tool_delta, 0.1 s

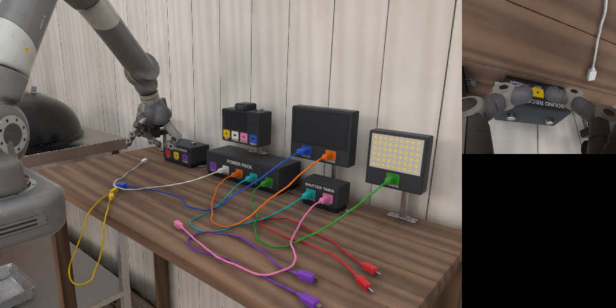R -231 306 1270, 13 93 34, -89 -4 45, 15, tips 0 -20 158, 30 125 157, 0 18 160, -30 125 157. Base. Camera 392, 0 25 97, 100 0 0

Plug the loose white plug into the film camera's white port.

R488552512493501489499t500500500i500500500m500500500r500500500 B500500500
